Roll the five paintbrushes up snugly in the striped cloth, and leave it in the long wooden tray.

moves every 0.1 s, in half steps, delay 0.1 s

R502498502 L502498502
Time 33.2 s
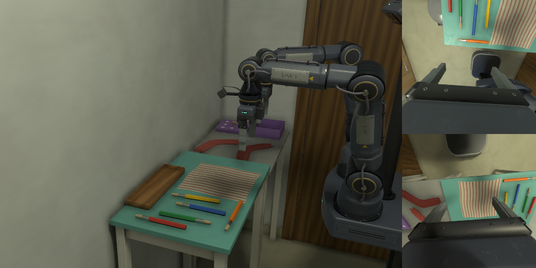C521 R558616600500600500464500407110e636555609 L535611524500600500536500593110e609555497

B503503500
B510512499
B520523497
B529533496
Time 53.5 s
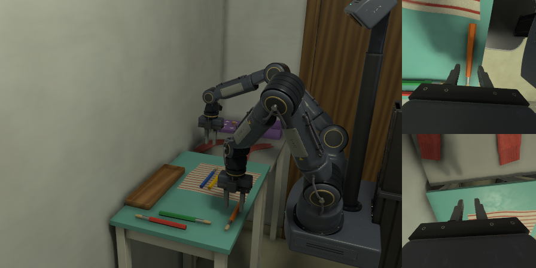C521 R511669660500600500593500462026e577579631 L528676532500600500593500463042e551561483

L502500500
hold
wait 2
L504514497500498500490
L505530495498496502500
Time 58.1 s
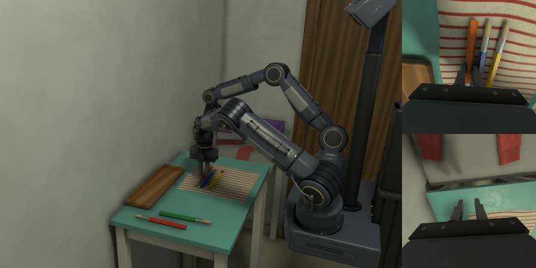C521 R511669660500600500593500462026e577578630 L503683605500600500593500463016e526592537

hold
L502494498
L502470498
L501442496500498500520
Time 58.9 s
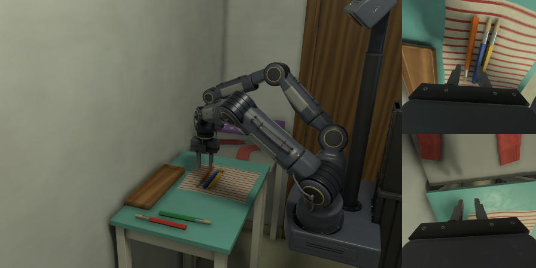C521 R511669660500600500593500462026e577578631 L503671600500600500597500474042e528584530

L473498389500428500500
L475498389500428500500
L475498389500428500500
L476498391500428500500
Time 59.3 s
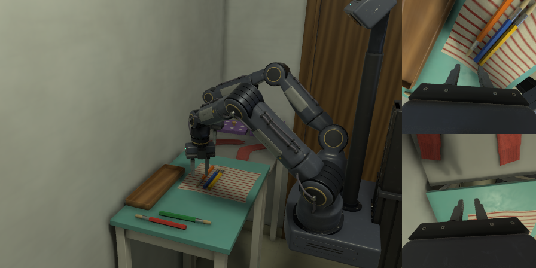C521 R511669660500600500593500462026e577578631 L497669578500600500597500524042e531575515

L475498389500428500500
L476500391500428500500
L476500391498430498500
L476500395498432498500
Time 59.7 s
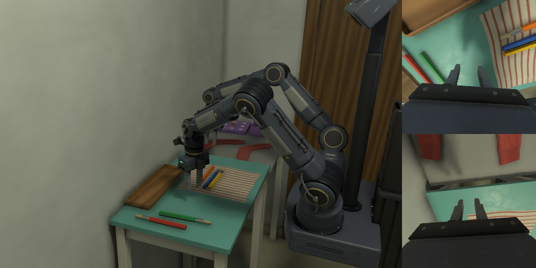C521 R511669660500600500593500462026e577578631 L492669554499600501570500571042e536569503

L480508404500442500500
L483518418500458500500
L488532437500476500500
L490536455
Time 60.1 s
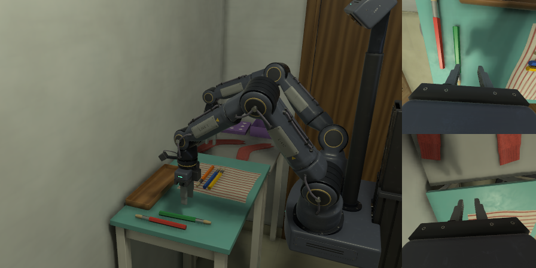C521 R511669660500600500593500462026e577578631 L487671533500600500535500594042e538567495

L496524476
hold
hold
hold
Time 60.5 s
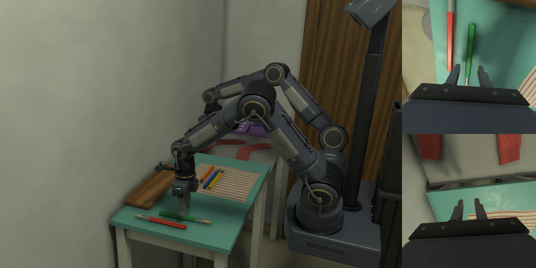C521 R511669660500600500593500462026e577578631 L485676527500600500531500595042e536568494

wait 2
L502498502
hold
L502500502
hold
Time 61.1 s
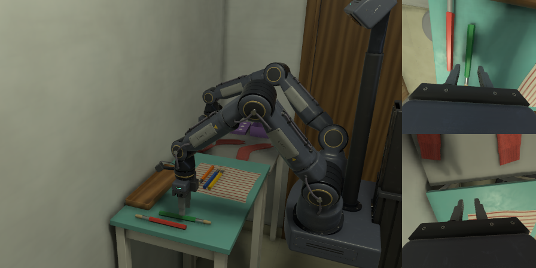C521 R511669660500600500593500462026e577578631 L485676528500600500531500595042e537568494

hold
L506514497500500500490
L509528496
L508534497
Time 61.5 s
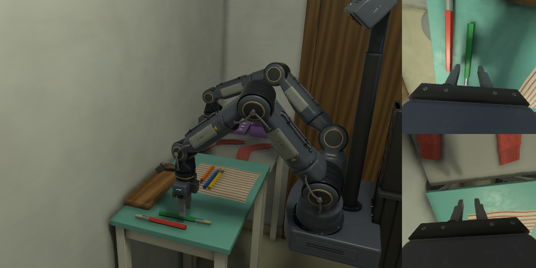C521 R511669660500600500593500462026e577578631 L486679527500600500531500595042e536568494

L504528499500500500472e482516501
L502516500
L502504500
hold
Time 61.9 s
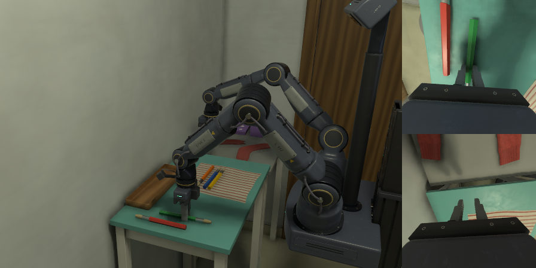C521 R511669660500600500593500462026e577578631 L486684527500600500531500595014e533571494

L502496500
L502472500500500500496
L503444504500502500505
L504430524500516500500
L507436548500532500500
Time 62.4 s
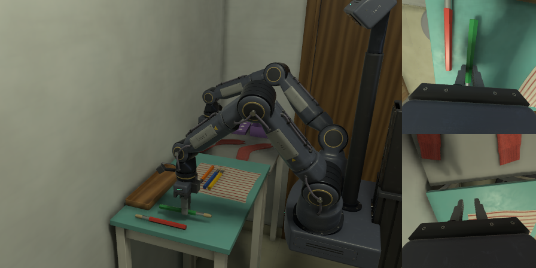C521 R511669660500600500593500462026e577578631 L487676528500600500533500594014e536568493

L510460577500550500500
L513486601500564500500
L514498611500570500500
L516498617500572500500
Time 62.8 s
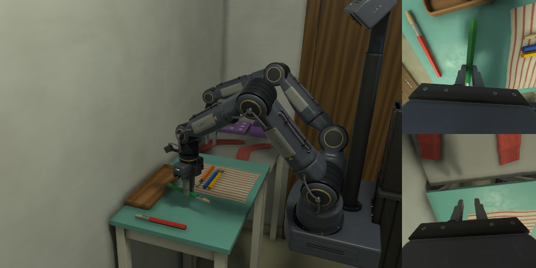C521 R511669660500600500593500462026e577578631 L489669546500600500567500574014e536568498

L517498615500572502500
L516500611502572502500
L514500611502572500500
L514500609500570500500
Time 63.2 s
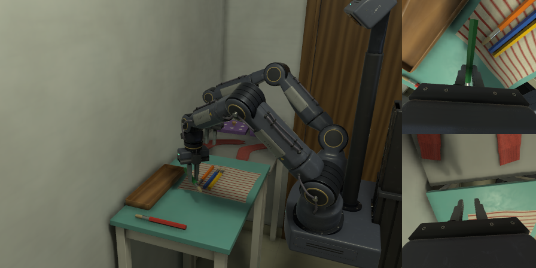C521 R511669660500600500593500462026e577578630 L492669571500600500596500528014e531574510

L517498613500572500500
L516500609502568502500
L514510597502556502500
L511522581500542500500
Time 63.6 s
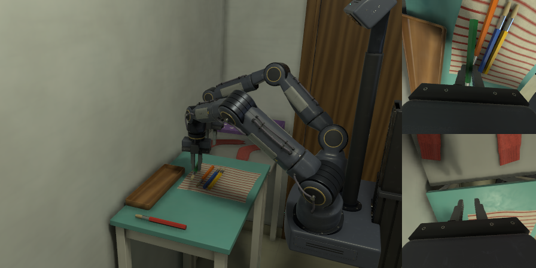C521 R511669660500600500593500462026e577578630 L495669596500600500597500476014e527584526

L507534560500522500500
L506538542
L504524520502500502500
hold
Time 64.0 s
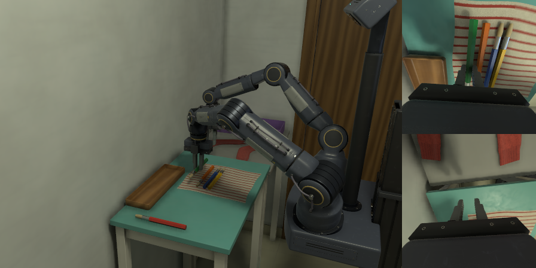C521 R511669660500600500593500462026e577578630 L497677608500600499593500462014e526593539

hold
hold
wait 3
L501498496
hold
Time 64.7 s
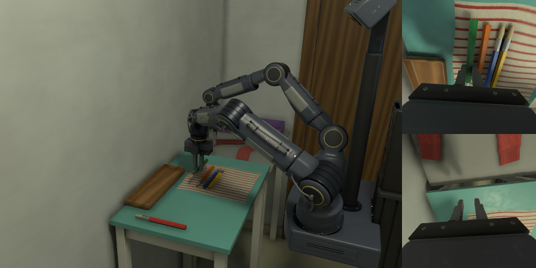C521 R511669660500600500593500462026e577578630 L497677608500600500593500462014e526594539

hold
hold
L502516498
L501530496
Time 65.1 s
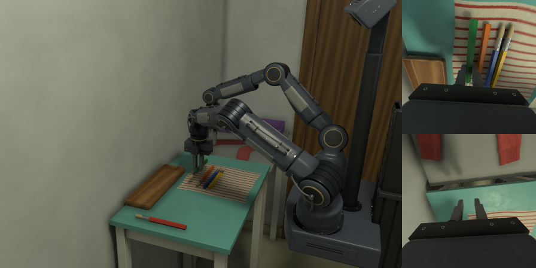C521 R511669660500600500593500462026e577578630 L497677608500600500593500463014e526594539

L505532495
L511520494
L517510493
L519502490500500500510e496498491
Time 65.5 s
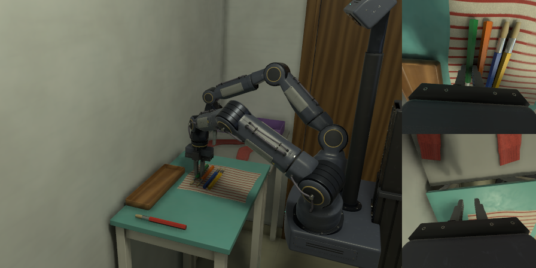C521 R511669660500600500593500462026e577578631 L498683607500600500593500463014e525596539

L515500493500500498508
hold
hold
L502494498
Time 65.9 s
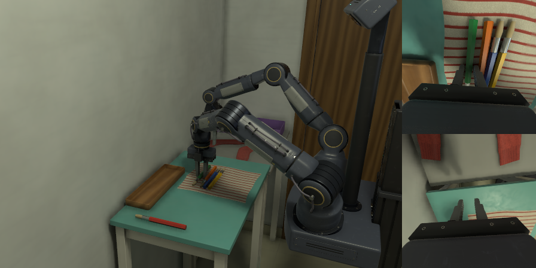C521 R511669660500600500593500462026e577578630 L500684606500600500593499463022e525595538

L502466498
L499438494500498500520
L488430468500482502500
L476442435500464500500
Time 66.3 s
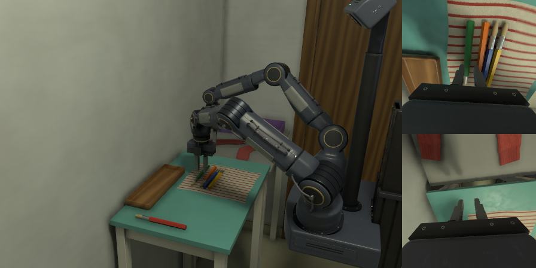C521 R511669660500600500593500462026e577578630 L500675605500600500593500464022e526592536

L463464407500448500500
L456488392500440500500
L452498383500434500500
L454500382500432500500
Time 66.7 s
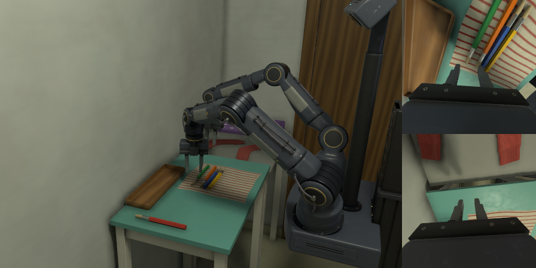C521 R511669660500600500593500462026e577578631 L491669585500600500600500504042e527582523

L454498384500434500500
L454498384500434500500
L455498388500436498500
L455498386500434498500
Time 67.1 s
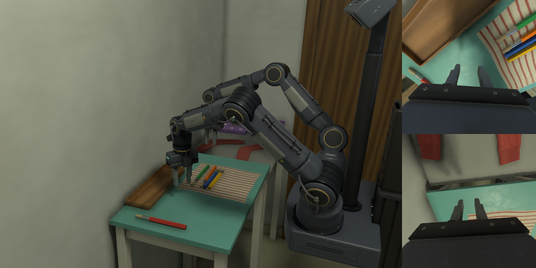C521 R511669660500600500593500462026e577578631 L481669560500600501585500552042e528577509

L452498385498434500500
L454500384498436500500
L458508396500442500500e495508460
L463518407500454500500
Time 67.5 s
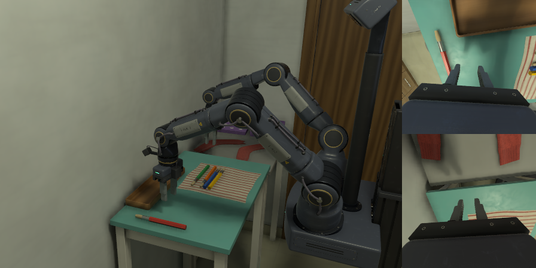C521 R511669660500600500593500462026e577578631 L470669536500600500551500586042e529575499

L472530428500474500500
L483538452
L492526477498498502500
hold
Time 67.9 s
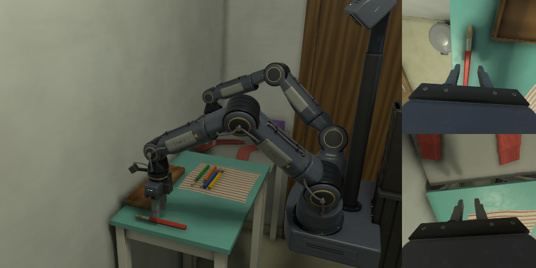C521 R511669660500600500593500462026e577578630 L464676522501600501536499593042e526578493

hold
hold
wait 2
L502498502
hold
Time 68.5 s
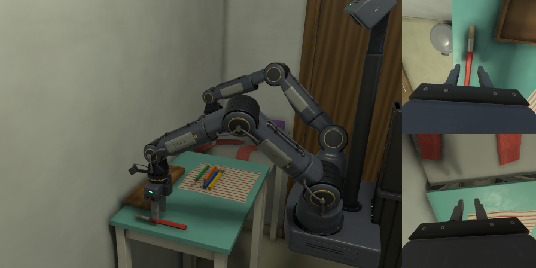C521 R511669660500600500593500462026e577578630 L464677522500600500535500594042e526579493

hold
hold
L506514499500500500490
L508530499
L506534499
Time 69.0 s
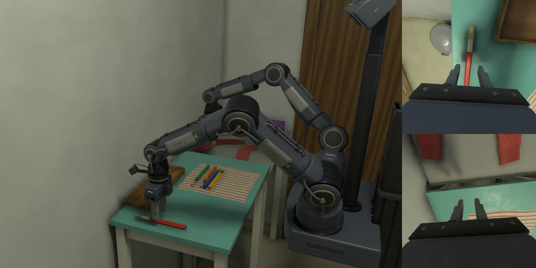C521 R511669660500600500593500462026e577578630 L464678522500600500535500594042e526579493

L502528500
L502516500
L502504500500500500478
hold
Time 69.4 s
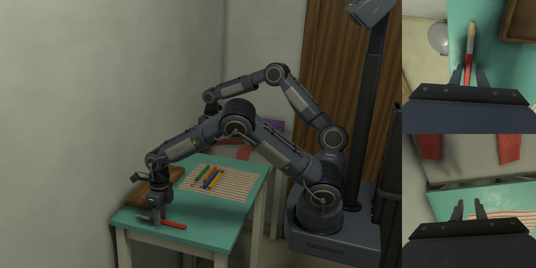C521 R511669660500600500593500462026e577578630 L465684522500600500535500594032e524581494

hold
hold
L502492500
L502464500500500500494
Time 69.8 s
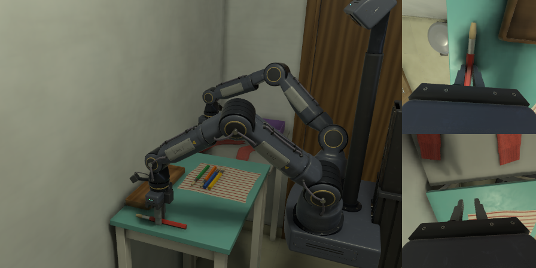C521 R511669660500600500593500462026e577578630 L465684522500600500535500594016e524581494

L503436506502502500500
L512428534500518500500
L523440567500538500500
L532466596500552500500
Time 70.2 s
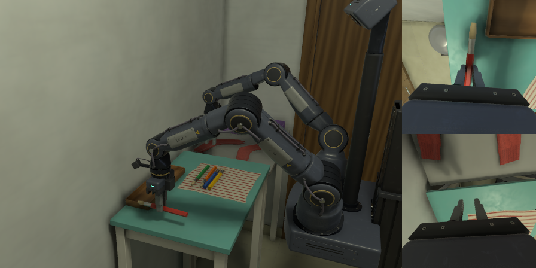C521 R511669660500600500593500462026e577578630 L467672527500600500544500590016e528577493

L537488613500562500500
L541498621500566500500
L539498621500566500500
L540500619500566500500
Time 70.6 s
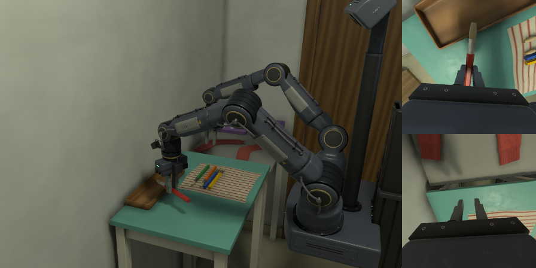C521 R511669660500600500593500462026e577578630 L474669551500600500580500560016e528577502

L540500619502566500500
L538498617502564500500
L538498619500566500500
L538498617500564502500
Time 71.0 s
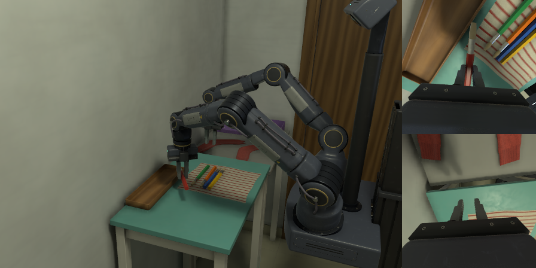C521 R511669660500600500593500462026e577578630 L483669577501600500599499515016e525582516

L540500619500564502500e494548578
L536508609500558500500e498552578
L532520594502546500500
L526534573502526500500
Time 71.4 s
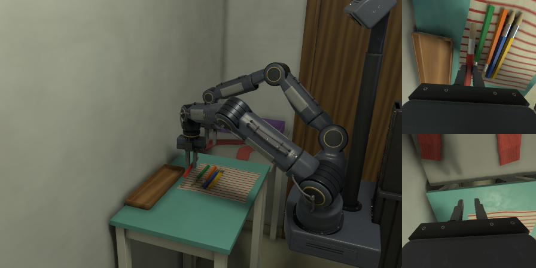C521 R511669660500600500593500462026e577578630 L491670602501600499595499469016e525591533

L517542550
L508528523
L503508504
hold
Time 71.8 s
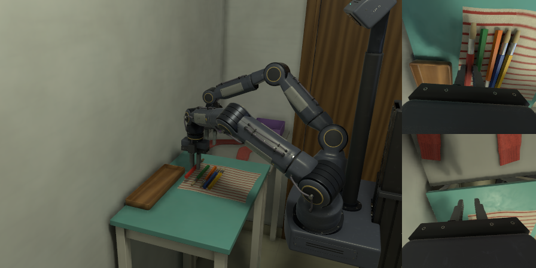C521 R511669660500600500593500462026e577578630 L493677612501600499593499462016e526599543

hold
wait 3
L501498496
hold
hold
